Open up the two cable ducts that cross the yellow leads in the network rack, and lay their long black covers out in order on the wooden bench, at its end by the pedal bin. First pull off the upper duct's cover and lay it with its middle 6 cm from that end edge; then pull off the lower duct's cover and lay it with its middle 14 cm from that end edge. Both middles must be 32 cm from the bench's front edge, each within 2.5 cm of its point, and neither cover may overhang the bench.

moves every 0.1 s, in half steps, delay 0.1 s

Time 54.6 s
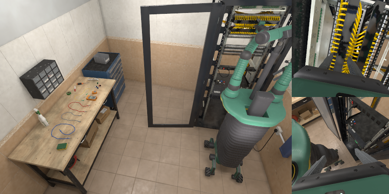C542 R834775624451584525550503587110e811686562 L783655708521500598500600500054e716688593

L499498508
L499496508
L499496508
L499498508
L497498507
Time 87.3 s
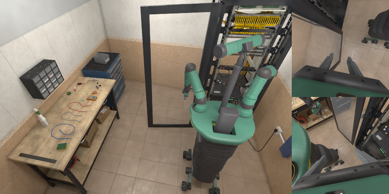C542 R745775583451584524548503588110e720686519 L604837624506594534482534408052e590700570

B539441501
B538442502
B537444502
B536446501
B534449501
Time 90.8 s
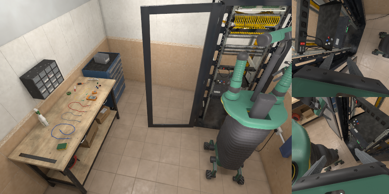C542 R831775620450584523547503588110e810686557 L743809662510583554484555418052e710688588

L573412487518502495500
L563406488521502494500
L554400493521504493500
L548394501521504493500
L543390508523504493500
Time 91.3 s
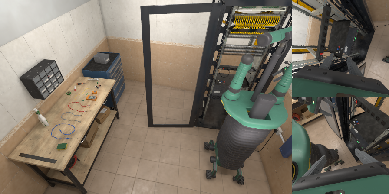C542 R831775619450584523547503588110e810686557 L759787660515573567485569429052e709686572

L541390511523504493500
L537390516523504493500
L533388518523506493500
L531386524523506493500
L530386526523504493500
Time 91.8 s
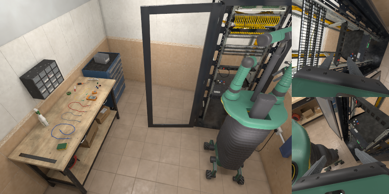C542 R831775620450584523547503588110e810686558 L770758664522556579487583445052e705686560

L528386525524504492500
L525386526524506492500
L521384526524506492500
L519384525523506493500
L516382521523504493500
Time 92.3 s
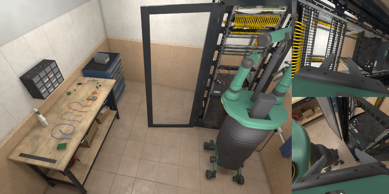C542 R831775620450584524547503588110e810686558 L777728672529537588491593464052e704686557

L515382519526504493500
L514380518526506493500
L511380514526506493500e506500496
L507380512524506492500e508500497
L505386509524506492500
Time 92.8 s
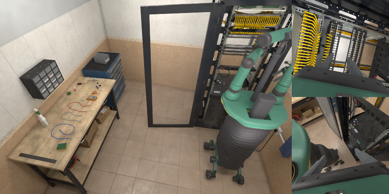C542 R831775620450584524547503588110e810686558 L782697677535516592495599485052e704686557

L504404506521504494500
L502424505516502494500
L501448503511502496500
L498470499508502497500
L496486498
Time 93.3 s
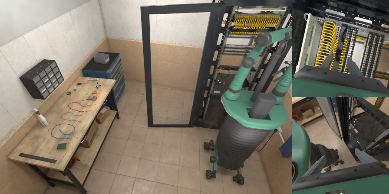C542 R831775620450584524547503588110e810686558 L784678679539501592499600499052e705686558

L495492497
hold
hold
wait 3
L493496497
hold
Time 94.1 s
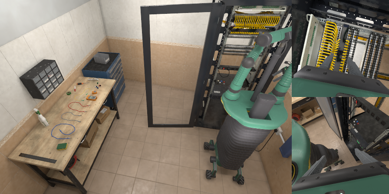C542 R831775620450584524547503588110e810686558 L784677679539500592500600500052e705686558

hold
hold
L492498525500492500500
L486498556500484500500
L485498577500478500500
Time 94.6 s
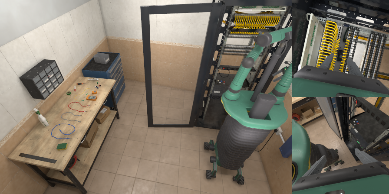C542 R831775619450584524547503588110e810686558 L783677681537500593500600500052e706686560

L487498582500478500500
L492498572500484500500
L497496556500490500500
L500494542
L501494534
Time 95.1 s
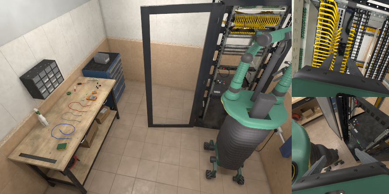C542 R831775620450584523547503588110e810686557 L781677701521501598499600499052e712687579

L499496524503500499500
L499496515
hold
hold
hold
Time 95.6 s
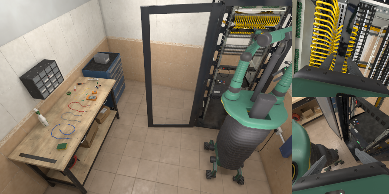C542 R831775620450584524547503588110e810686557 L783677708521500598500600500052e714688585

hold
hold
L497498501
L497498505
L498498508
